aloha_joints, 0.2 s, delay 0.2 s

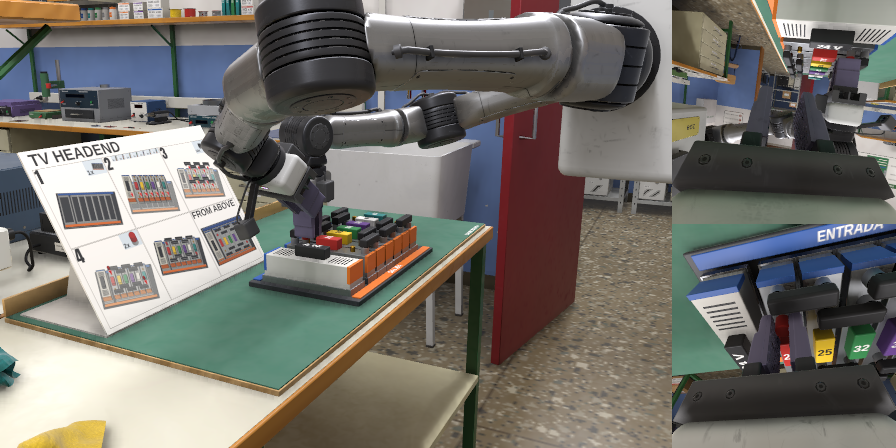R joints 70 2 -81 74 68 -92 70, 531 80 102, 0 -1 -100, 1 -100 1, 13. L joints 97 62 -116 108 141 -54 93, 444 231 192, -19 -74 -65, 97 -25 0, 26. Torso joints 407. Base. Camera -74 1098 417, 46 -85 -25, -88 -47 -1
[1.695, 1.087, -2.026, 1.878, 2.465, -0.948, 1.629, 0.27, 1.214, 0.033, -1.422, 1.291, 1.190, -1.604, 1.219, 0.14, 0.407, 0.000, 0.000, 0.000]

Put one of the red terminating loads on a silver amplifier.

[1.697, 1.088, -2.026, 1.878, 2.465, -0.949, 1.631, 0.27, 1.210, 0.035, -1.421, 1.291, 1.185, -1.600, 1.218, 0.07, 0.405, 0.000, 0.000, 0.000]
